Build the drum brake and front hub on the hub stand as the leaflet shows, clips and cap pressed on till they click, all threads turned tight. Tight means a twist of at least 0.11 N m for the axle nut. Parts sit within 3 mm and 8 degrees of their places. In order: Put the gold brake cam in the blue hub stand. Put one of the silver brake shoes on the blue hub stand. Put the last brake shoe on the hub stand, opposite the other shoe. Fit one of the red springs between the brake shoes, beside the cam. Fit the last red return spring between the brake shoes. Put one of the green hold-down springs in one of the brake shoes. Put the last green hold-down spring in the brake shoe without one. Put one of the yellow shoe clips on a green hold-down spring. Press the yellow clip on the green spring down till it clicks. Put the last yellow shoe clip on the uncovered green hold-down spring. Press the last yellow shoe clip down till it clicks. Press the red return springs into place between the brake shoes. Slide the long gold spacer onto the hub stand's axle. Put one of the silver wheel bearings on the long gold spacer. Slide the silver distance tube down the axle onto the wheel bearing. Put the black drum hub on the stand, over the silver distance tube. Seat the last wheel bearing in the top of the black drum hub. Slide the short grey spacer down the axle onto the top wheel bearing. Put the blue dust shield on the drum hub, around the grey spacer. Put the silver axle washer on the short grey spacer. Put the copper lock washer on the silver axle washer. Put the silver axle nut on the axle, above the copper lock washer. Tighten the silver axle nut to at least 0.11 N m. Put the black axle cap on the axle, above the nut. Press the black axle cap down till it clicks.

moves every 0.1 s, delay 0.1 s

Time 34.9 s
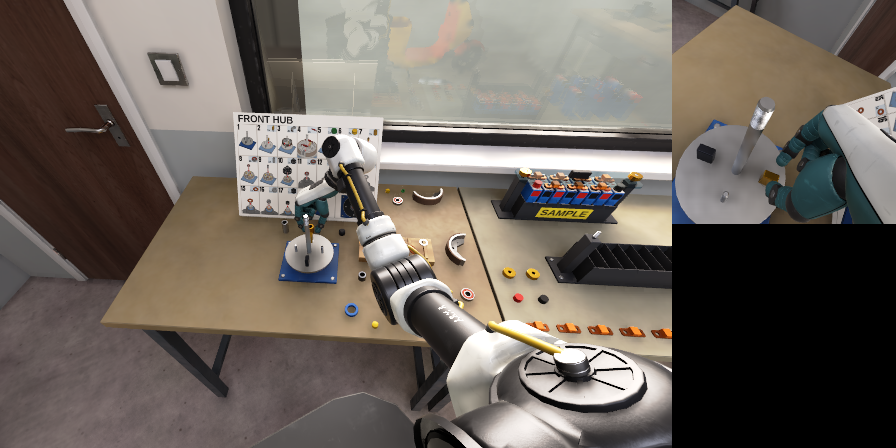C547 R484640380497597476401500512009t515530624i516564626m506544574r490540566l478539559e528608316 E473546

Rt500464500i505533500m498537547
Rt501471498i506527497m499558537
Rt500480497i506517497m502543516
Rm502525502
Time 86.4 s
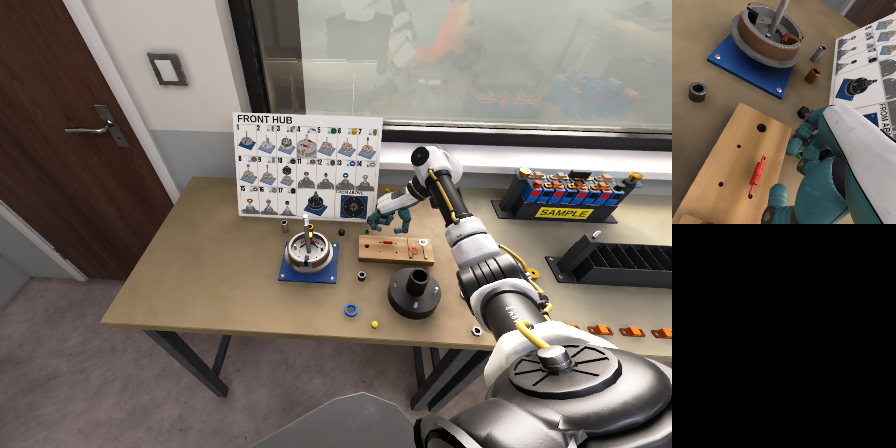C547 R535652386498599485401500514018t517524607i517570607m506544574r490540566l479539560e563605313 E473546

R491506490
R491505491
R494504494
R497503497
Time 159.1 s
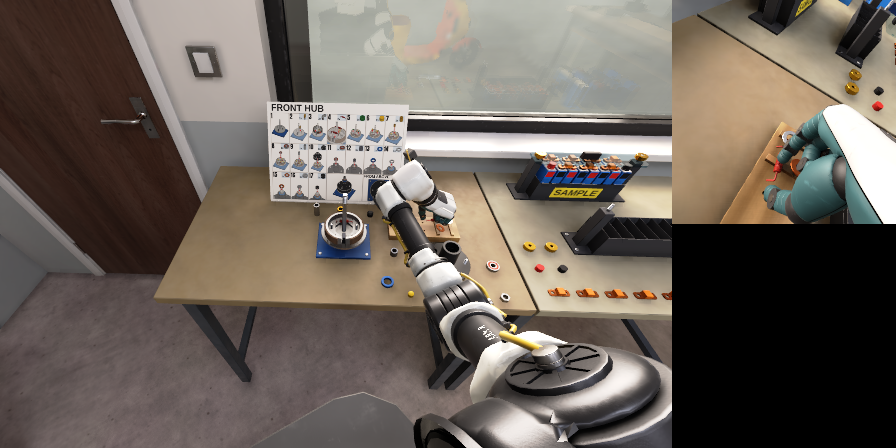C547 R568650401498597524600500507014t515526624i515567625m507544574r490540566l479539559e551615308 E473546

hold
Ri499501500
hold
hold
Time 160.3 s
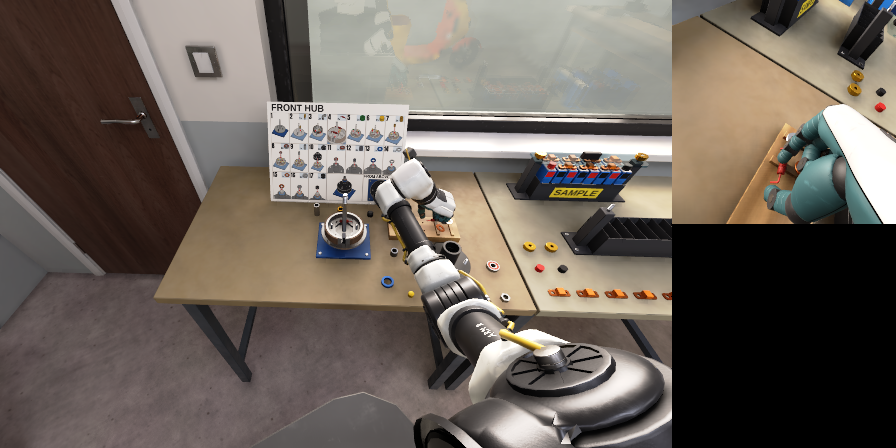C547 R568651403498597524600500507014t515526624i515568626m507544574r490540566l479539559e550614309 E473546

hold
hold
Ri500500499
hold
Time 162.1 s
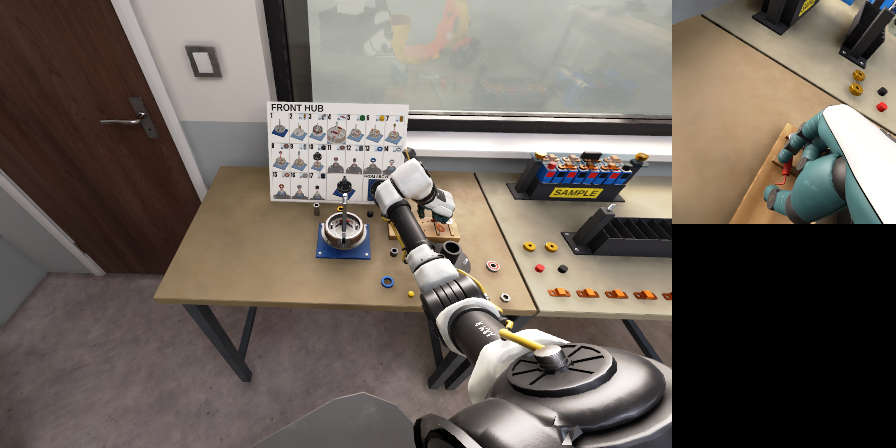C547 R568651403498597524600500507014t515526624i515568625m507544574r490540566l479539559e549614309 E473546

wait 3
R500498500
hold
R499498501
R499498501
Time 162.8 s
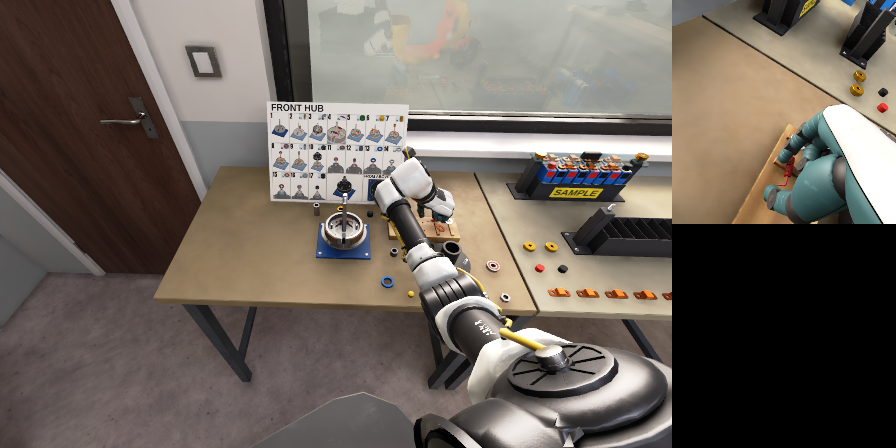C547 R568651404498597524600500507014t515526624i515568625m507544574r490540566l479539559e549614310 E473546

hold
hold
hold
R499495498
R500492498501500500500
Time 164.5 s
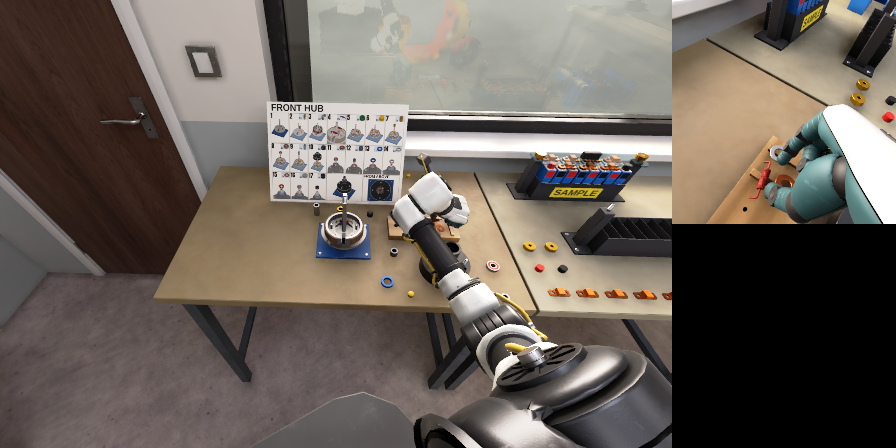C547 R573647398494593537599500516010t515529624i515565625m507544575r490540566l479539560e565618297 E473546

R499502502506501501500t500498500i500501500
R498506505511502502500
R498507504510502501500t500499500
R499505502507501501500
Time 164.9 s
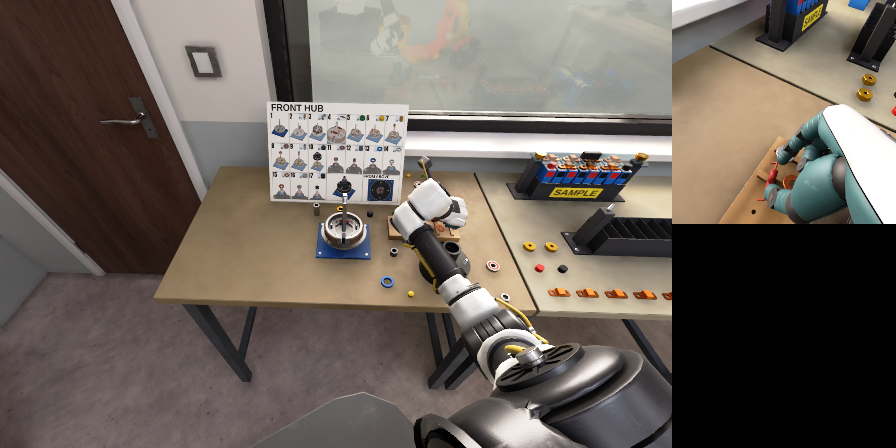C547 R573649400493589546599500514012t515527624i515565625m507544575r490540566l479539560e565619296 E473546

R499504501
R500503500
hold
hold
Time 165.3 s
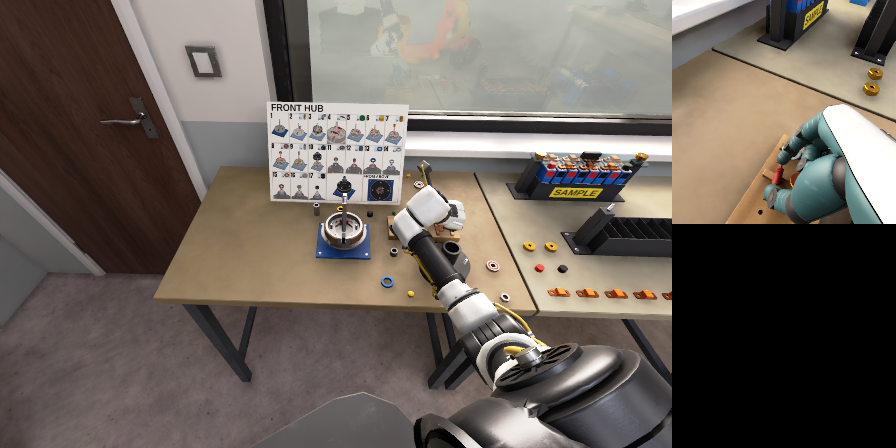C547 R573651401493587550599500513012t515527624i515565625m507544575r490540566l479539560e565620294 E473546

Rt500505500i500496500
hold
Rt500505500i500496500
Rt500499500i500495500
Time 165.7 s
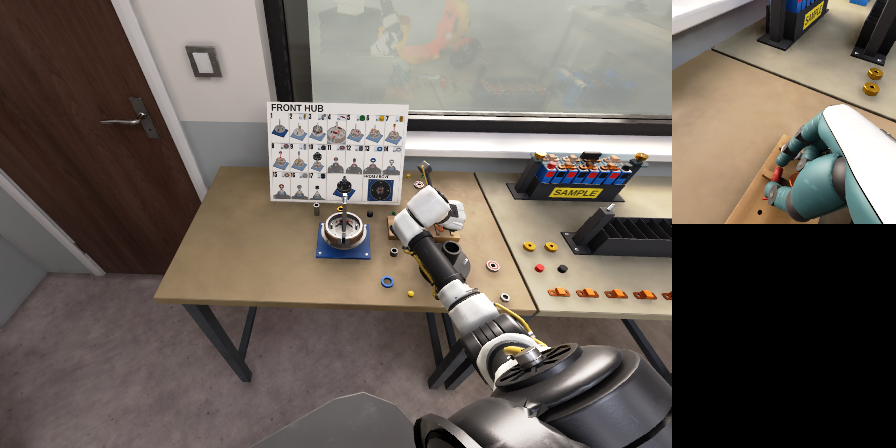C547 R573651401493587550599500513008t515530625i515562625m507544575r490540566l479539560e565620294 E473546

Rt500503499i500497499m500500499r500500499l500500499
R499500499t500507498i501494498m500500497r500500497l500500498
Rl501500497
Rm500500497r500500497
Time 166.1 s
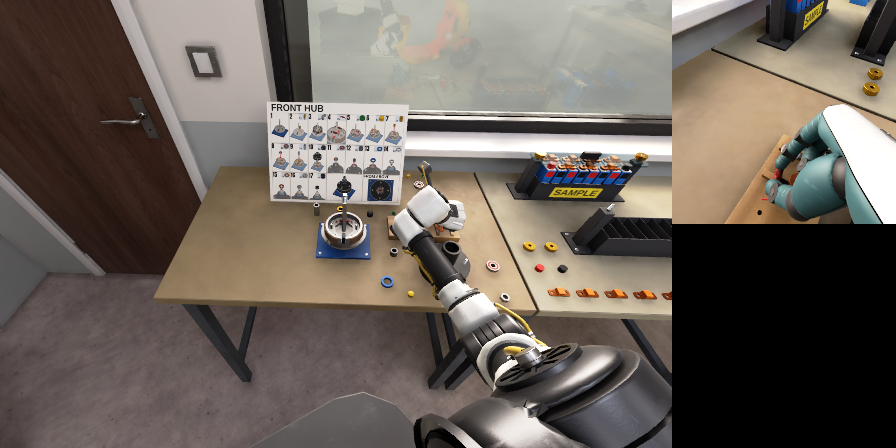C547 R573651401493587550599500513002t516534623i516558625m507544572r490540564l479539558e565620294 E473546

R499499499500501500500m500500497r500500497l501501497
Rm500500497r500500497
Rm500500497
Rm500500497r500501498l500501499
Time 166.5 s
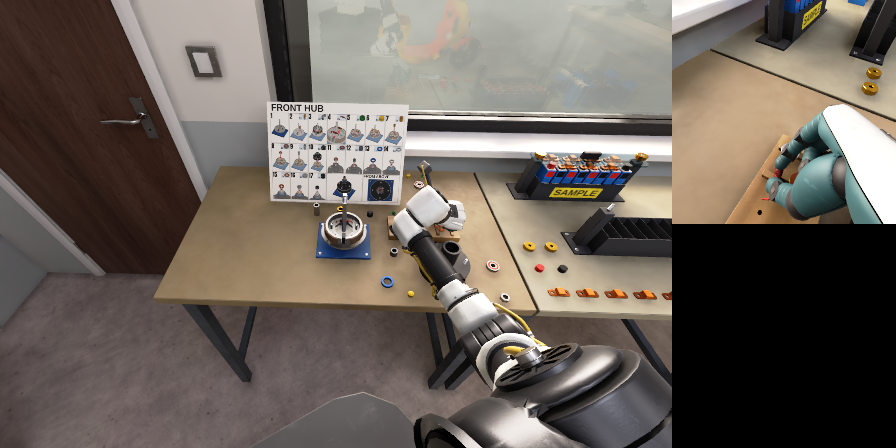C547 R573651401494587550599500513002t516534623i516559625m507544568r490540560l479540555e565620294 E473546

Rl500501499
hold
Rr500501499l500500499
hold
R499497500
R499495500
R499493500t500502500i500498500r500500501l500500501
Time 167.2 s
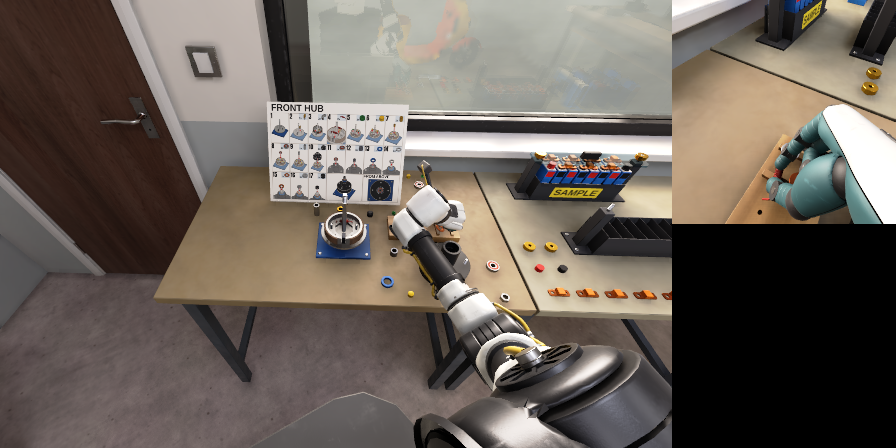C547 R573651401493587549599500513002t515534623i516559625m507544567r490542559l479541553e565620294 E473546

R500492499m500500501
hold
hold
hold
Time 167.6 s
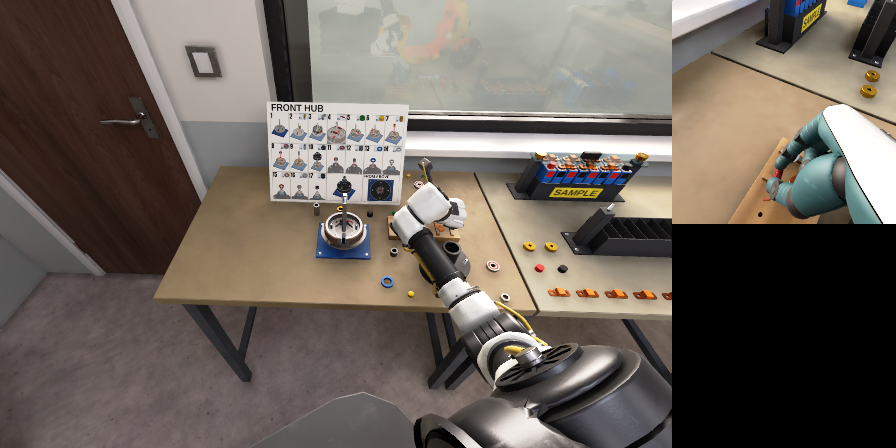C547 R573649401494587550599500513002t515534624i516559625m507544567r490542560l478541554e565620295 E473546

R499498501494502499500
R499497503488504498500
R498496505484505498500
R498498504483505499500
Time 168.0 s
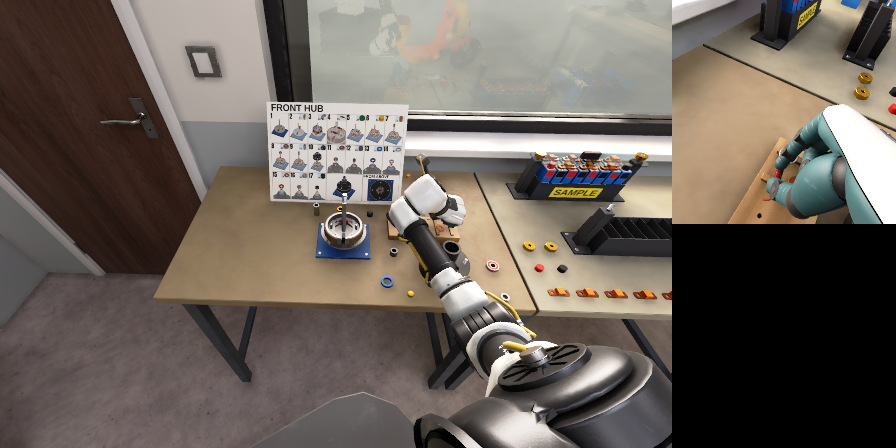C547 R573649401497593537600500508002t515534624i516559625m507544568r490542560l478541554e559617302 E473546

R499498504483505499500
R499498503483505499500
R499498503483505499500
R499498502486504500500
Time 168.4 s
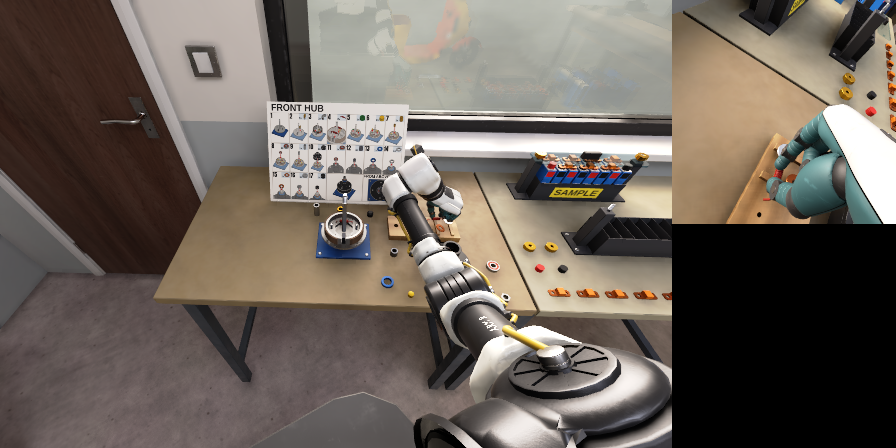C547 R573650402500599516600500502002t515534624i516559625m507544568r490542560l478541554e551612311 E473546

R499498500492502500500
hold
hold
hold
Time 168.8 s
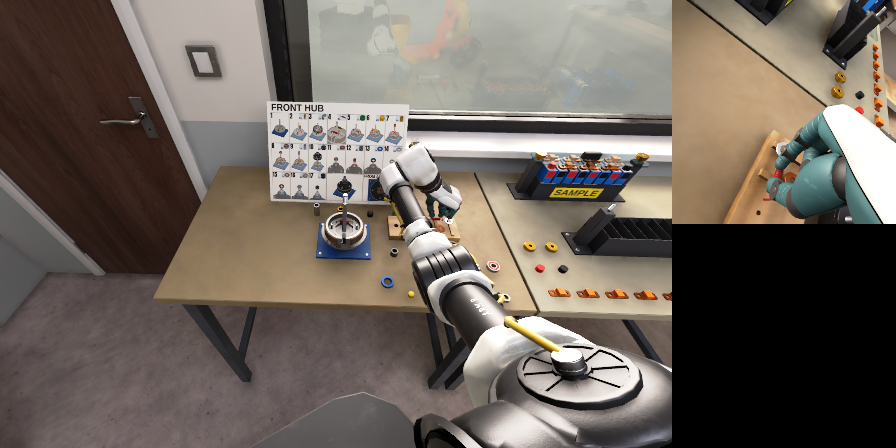C547 R573650402500600505600500499002t515534624i516559625m507544568r490542560l478541554e545605318 E473546

hold
R500499499
R500500499
R499500499
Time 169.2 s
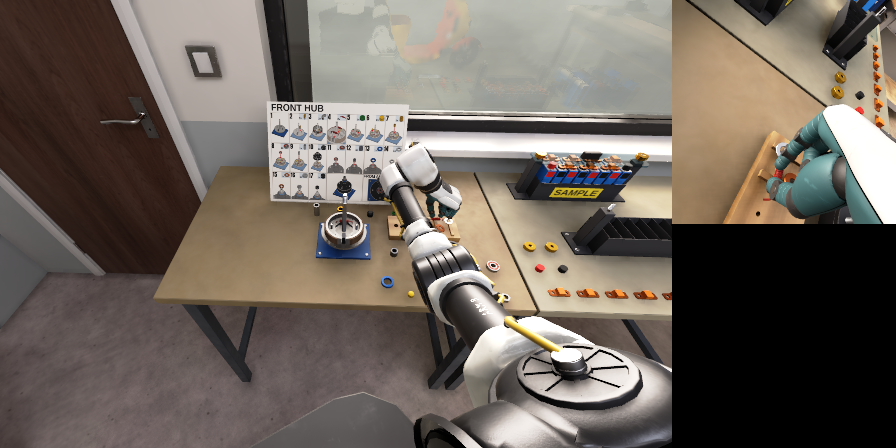C547 R573650403500600505600500499002t515534624i516559625m507544568r490542560l478541554e545605318 E473546

R499500499
R500500499
R500500498
hold
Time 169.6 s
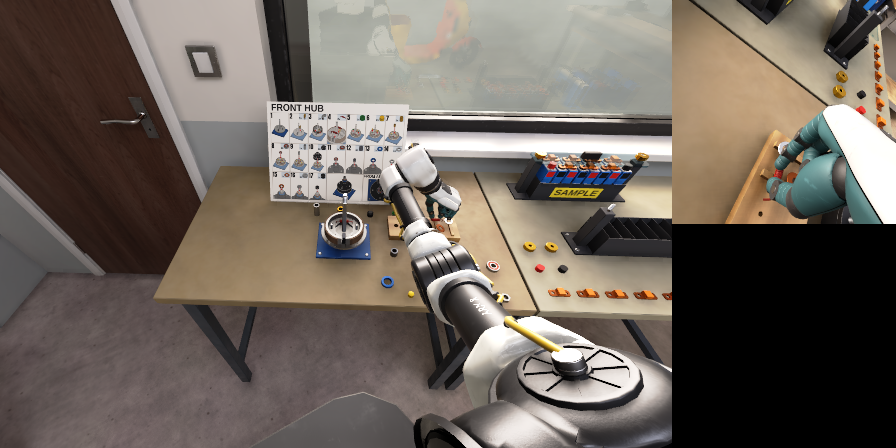C547 R573651403500600506600500499002t515534624i516559625m507544568r490542560l478541554e545605319 E473546

hold
Rt500500499i500500499m500500502r500499502l500500501
Rt500497500i500504500m500499504r500498503l501498503
Rt499495501i499506501m500499504r500498504l500499504
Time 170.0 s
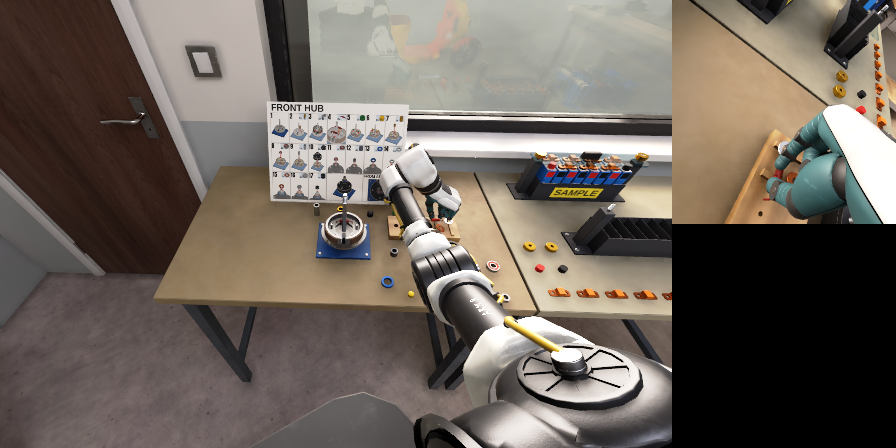C547 R573651403500600506600500499002t515534623i516559625m507544569r490541561l478540555e545605319 E473546

Rt499495501m499499504l500500503
Rt499495501i499504501m499500502r500500502l500500502
Rt500498500i500501500m500501502
Rm500501501r500501501
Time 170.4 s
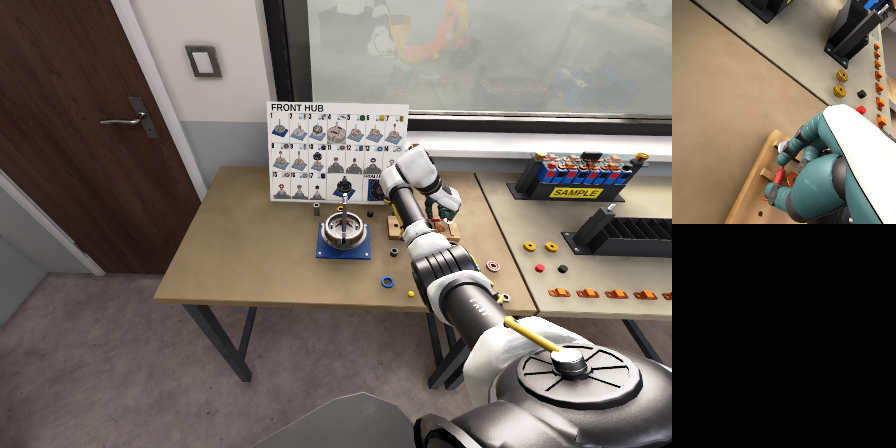C547 R573651403500600506600500499010t515528625i515565626m506543573r490539565l478539559e545605318 E473546

Rr500501501
hold
hold
R500494499t500499500i499502500
R500491498501500500500
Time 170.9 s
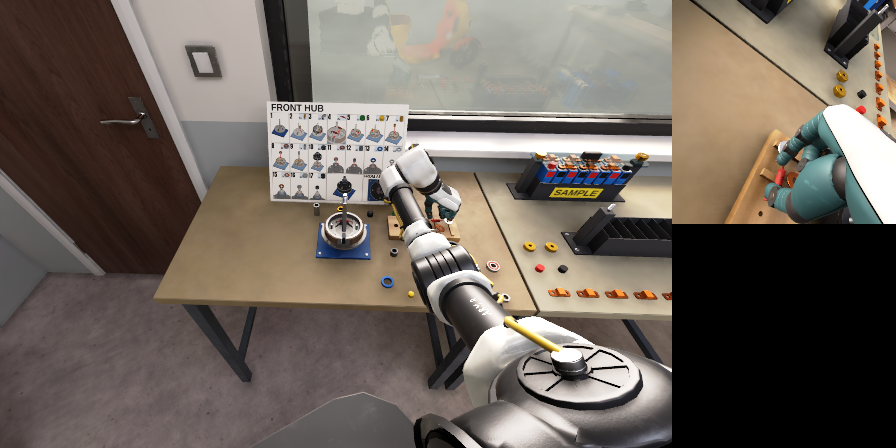C547 R573651403500600506600500499011t515529624i515565626m506544574r491540566l479539559e545605318 E473546

R500491495506500500500i500501500
R500494490511500500500
R499495488515500500500
R499495487517500500500
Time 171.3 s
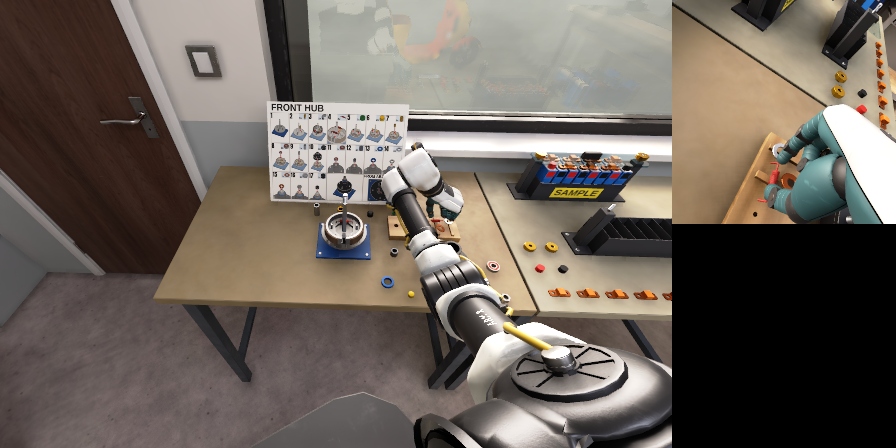C547 R573649401500599516600500499012t515528624i515566626m506544574r490540566l479539559e549609314 E473546

R499496488516500500500
R499496490513500500500
R499497494508500500500
hold
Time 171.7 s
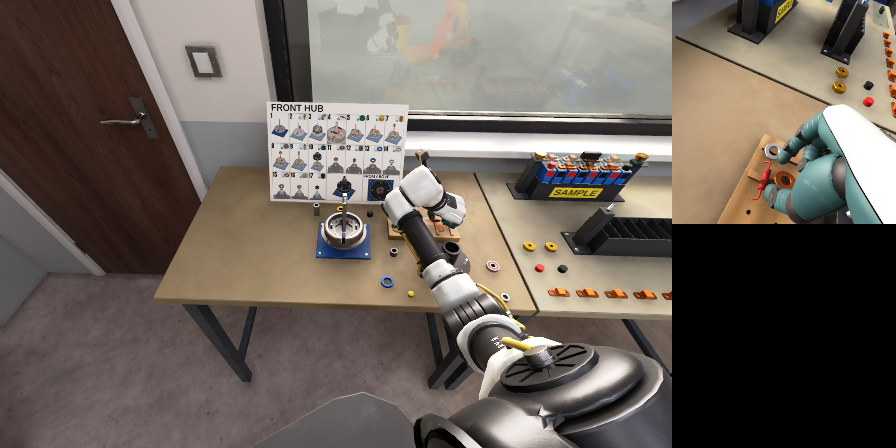C547 R573647398500593537600500499012t515528624i515566626m506544574r490540566l479539559e559618301 E473546

hold
hold
Rt500495501i499506501
Rt500484502i499519502
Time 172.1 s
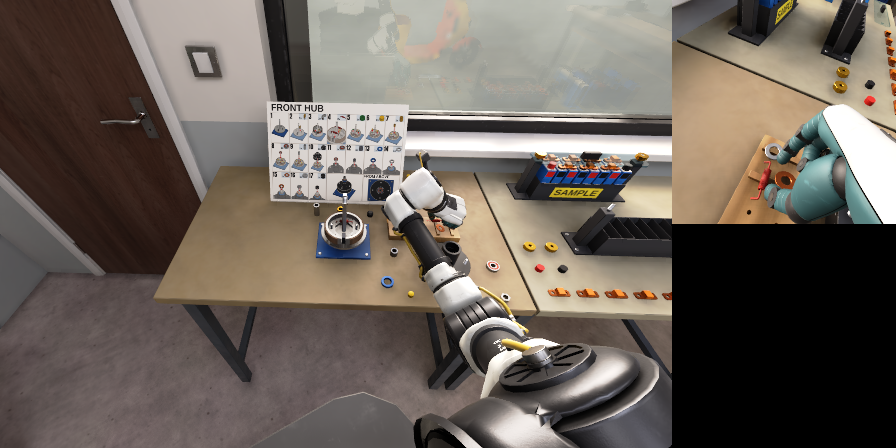C547 R573647398500593538600500499012t515528624i515566626m506544574r490540566l479539559e559618301 E473546

Rt500471501i499531500
Rt500467498i500531497
R499498499t501476497i501520496
hold
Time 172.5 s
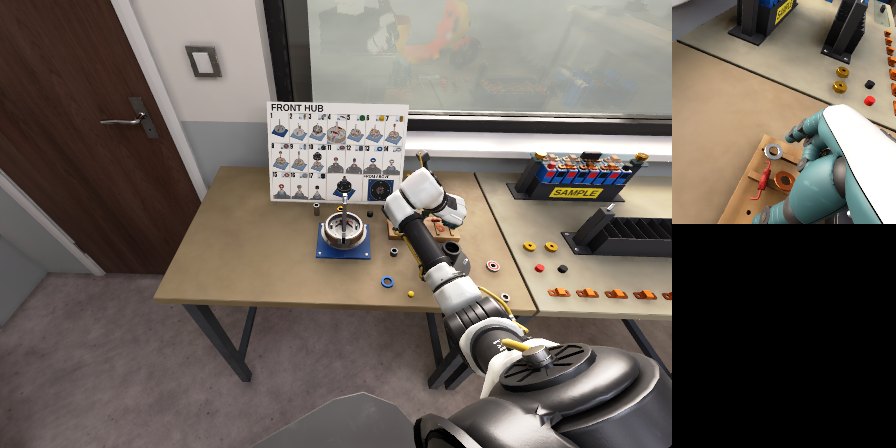C547 R573647398500593537600500499062t515495625i514600625m506544574r490540566l479539559e559618301 E473546

hold
hold
R496501500493500500500t500509501i500494501
R493503502486500500500t500516500i500489501
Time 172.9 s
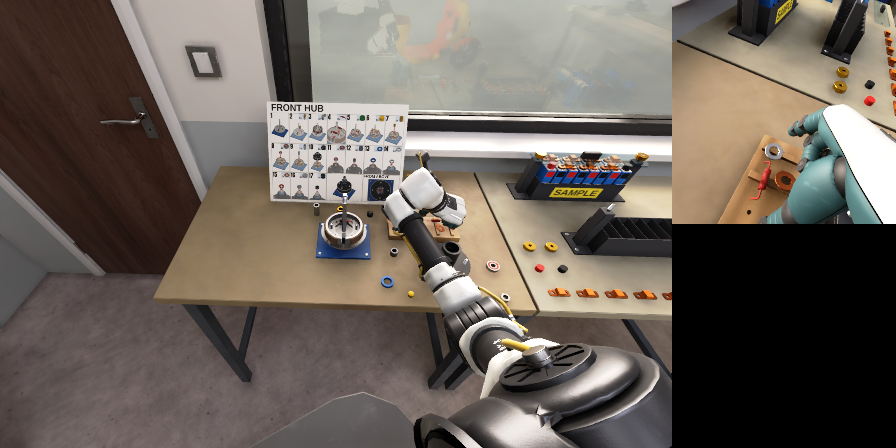C547 R573647398500593537600500499071t516489623i515605624m506544574r490540566l479539559e559618301 E473546

R491504504483500500500t500514498i500487500
R492505502485500500500t500511493i500487493
R495502500490500500500t500511486i500486485
Rt500510485i501488484
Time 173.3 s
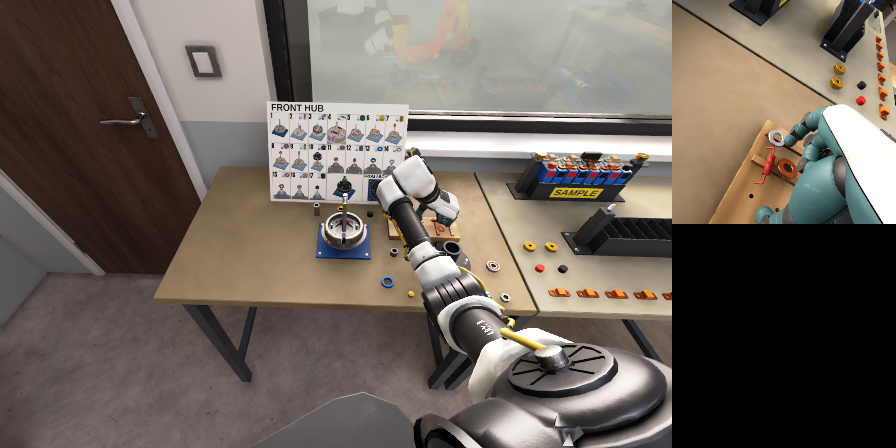C547 R570650398500599514600500499039t516510617i515583618m506544574r490540566l479539559e549613311 E473546

Rt501511489i501490490
Rt500508496i500499500
R500498499t500506498i501495498m500500499r500500499
Ri501495499m500499500r499500500
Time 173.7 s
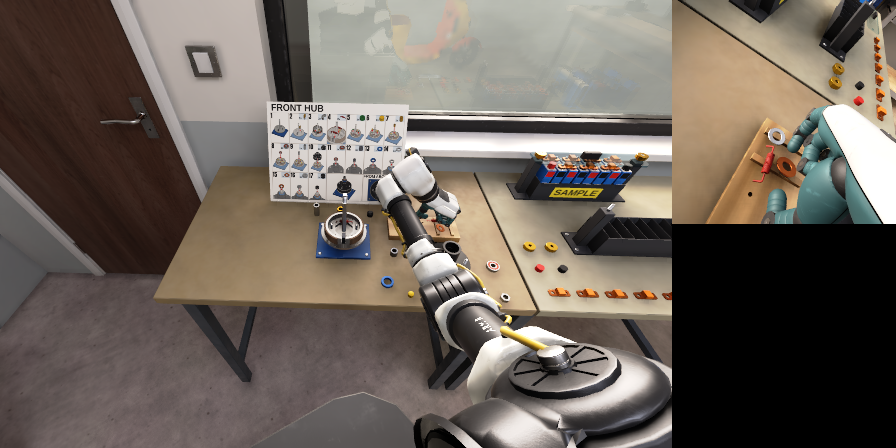C547 R570650398500599514600500499025t516520607i516576610m506544574r490540566l479539559e549612311 E473546

Ri500499498m500500501
R499498499t501501500i500498500m500500501r500500501
Rt501501500i500498500
Rt500499500m500500499
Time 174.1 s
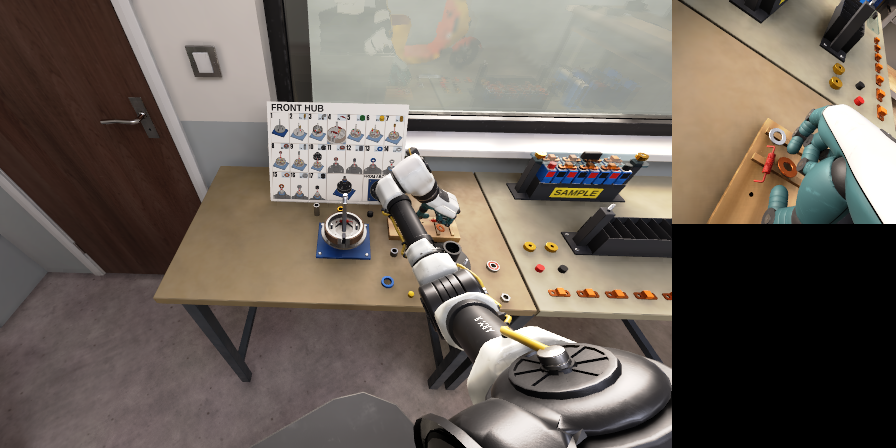C547 R570650398500599514600500499020t517523606i517572608m506544575r490540566l478539559e549612311 E473546

Rt500506498i501492497m500500497r500500498l500500499
Rt500502500i500497499m500500499r500500499l501500500
Rt501507499i501494498m500500498r500500498l501500498
Rt500498501i499504502m500500502r500500501l500500501
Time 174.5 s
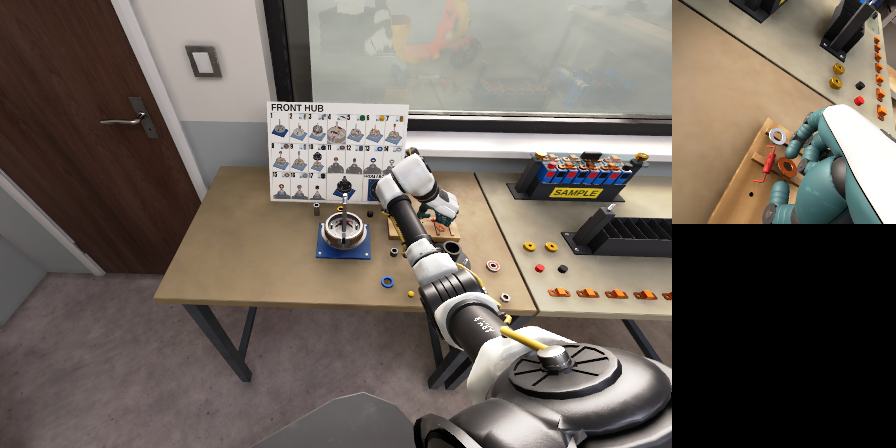C547 R570650398500599514600500499014t517526605i518566606m506543573r490540565l479539559e549612311 E473546

Rl500500501
R499499499
R497502501
R495505503
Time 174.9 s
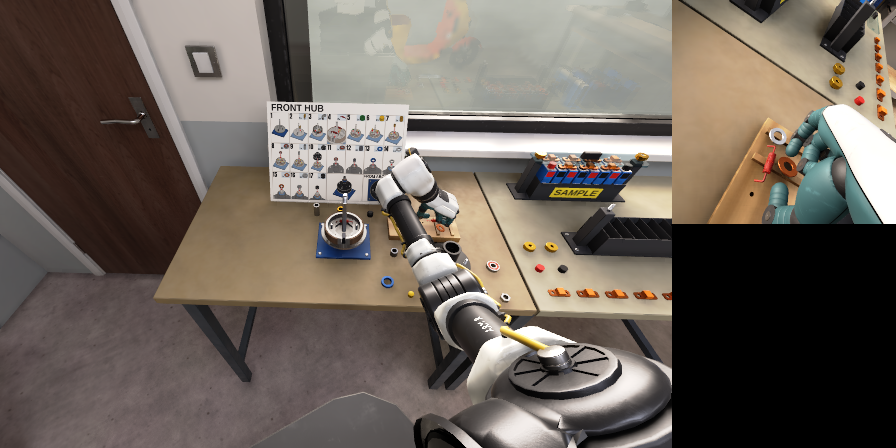C547 R570651398500599514600500499017t517524606i517570608m506543574r490540566l479539559e548612311 E473546

R495506503
R496506502
R497504501
R499502500
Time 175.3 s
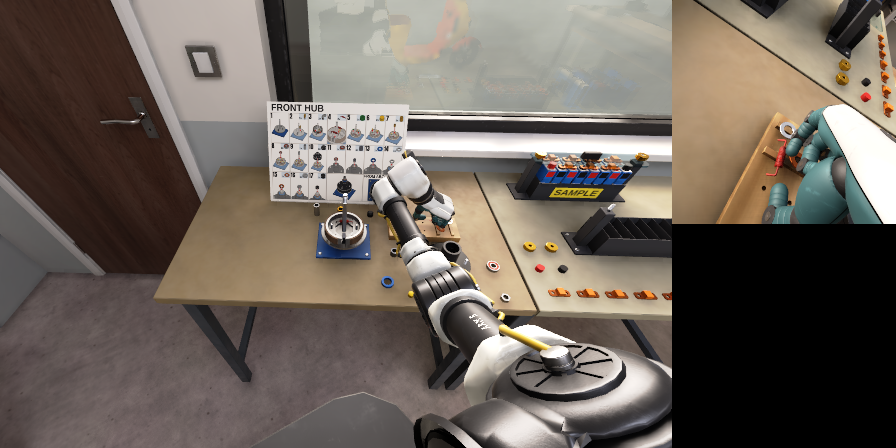C547 R568654400500599513600500499017t517524606i517570608m506544574r490540566l479539559e546612312 E473546

R500501499
R500501499
hold
R499499500
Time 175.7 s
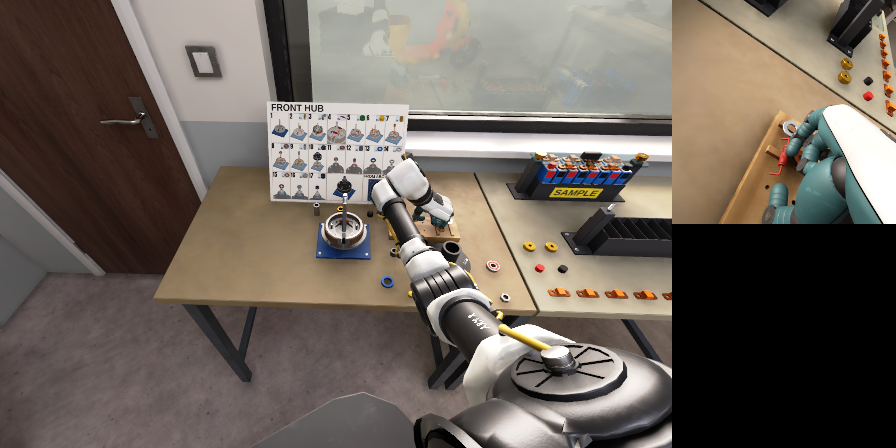C547 R568655400500599514600500499017t517524606i517570607m506544574r490540566l479539559e545612313 E473546

R499499501
R499499501
R500499501
hold
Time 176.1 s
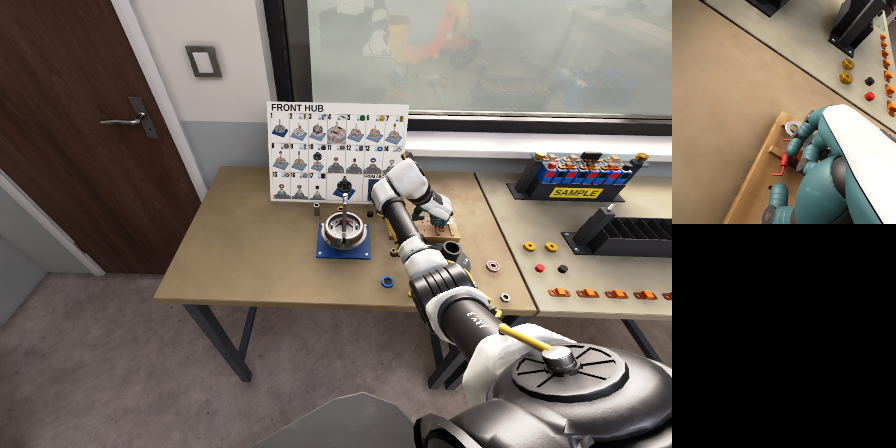C547 R568655401500599514600500499017t517524606i517570608m506544574r490540566l479539559e545611313 E473546

hold
R499498499
hold
R499499499i500501501
hold
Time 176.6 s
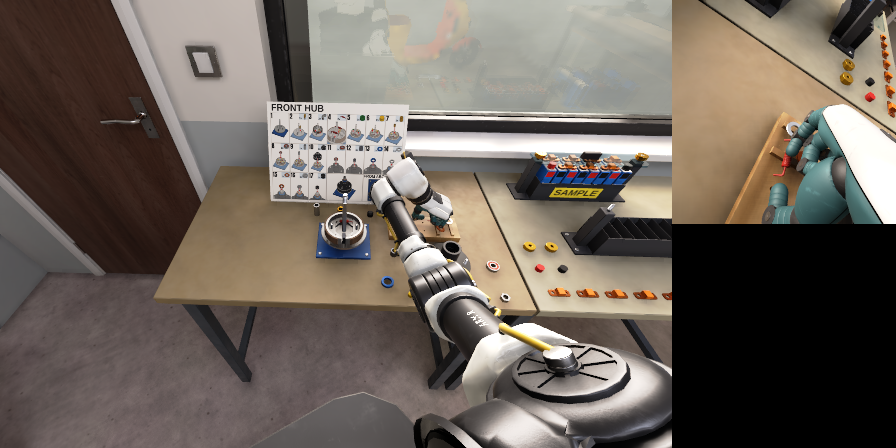C547 R568655402500599514600500499017t517524606i517570607m506544574r490540566l479539559e544610314 E473546

hold
hold
hold
R499499500i499502501
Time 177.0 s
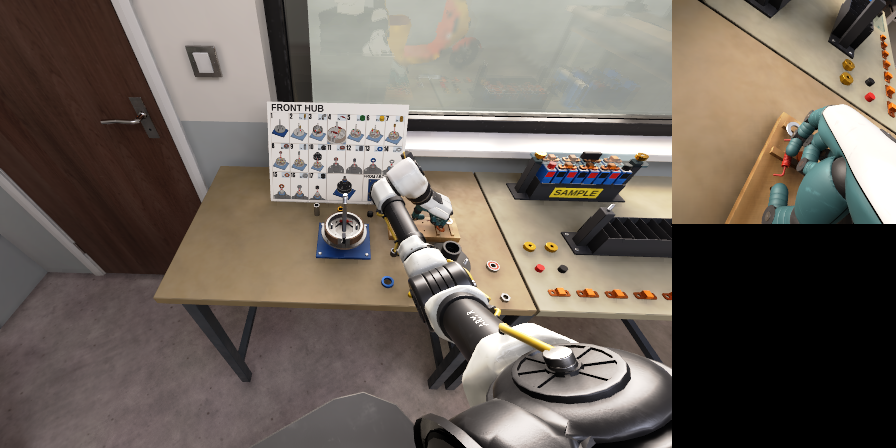C547 R568655402500599514600500499017t517524606i517570607m506544574r490540566l479539559e544610314 E473546

hold
R500500500
R500500500
hold
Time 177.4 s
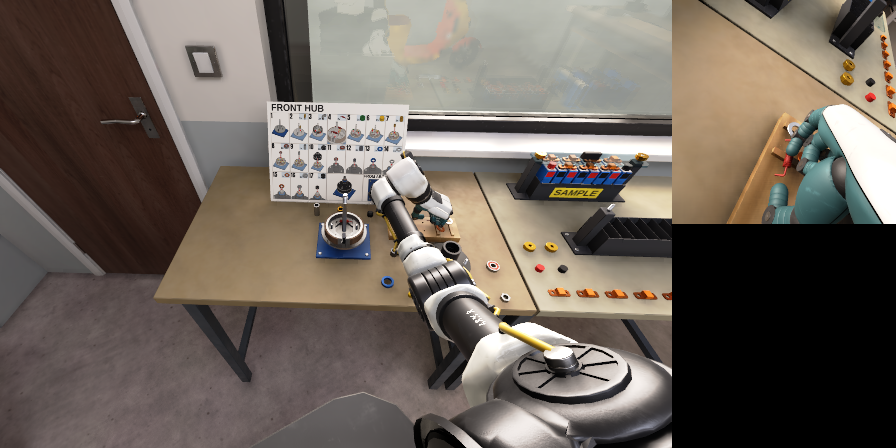C547 R568655402500599514600500499018t517524606i517570607m506544574r490540566l479539559e544610314 E473546

hold
hold
hold
R499496498
